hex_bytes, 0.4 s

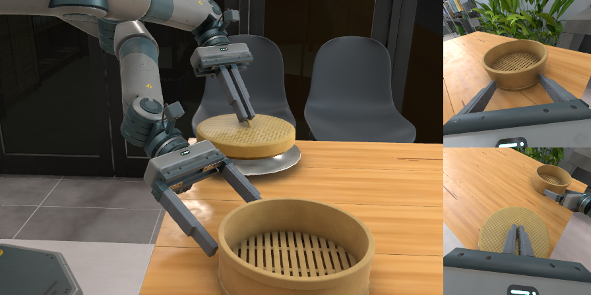R 53 337 1016, 37 70 -61, -86 0 -52, 8. L 30 408 668, 63 46 -63, -70 0 -71, 119. Camera 1194, 0 38 93, 100 0 0

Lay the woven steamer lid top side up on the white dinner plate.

7D97FF820800800800F508007FF800800800800120
